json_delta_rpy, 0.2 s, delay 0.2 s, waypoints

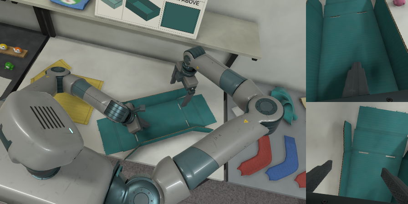R 618 -280 873, 1 0 -100, -80 -60 -1, 128. L 443 -182 780, 35 -47 -81, -80 -60 0, 0. Base. Camera -39 -209 1745, 54 3 -84, 28 -95 14

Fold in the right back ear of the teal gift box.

{"right": {"position": {"x": 28.6, "y": 17.2, "z": -1.0}, "rotation": {"roll": 5.4, "pitch": -6.8, "yaw": -0.3}, "grip": 0.68}, "left": {"position": {"x": 2.1, "y": 1.3, "z": -5.9}, "rotation": {"roll": 0.6, "pitch": 0.1, "yaw": 0.3}}}
